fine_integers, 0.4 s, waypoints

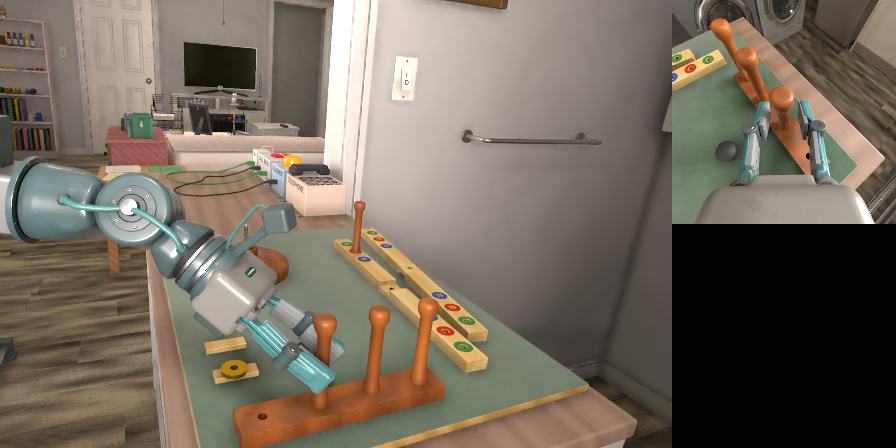R 787 -323 81, 67 -49 -56, -58 -81 0, 36. Camera 623 -685 353, 40 86 -31, 91 -40 7
78706,-32272,8126,24202,-7768,12883,3619

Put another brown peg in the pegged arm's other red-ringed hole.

78719,-32270,8155,24197,-7762,12891,15
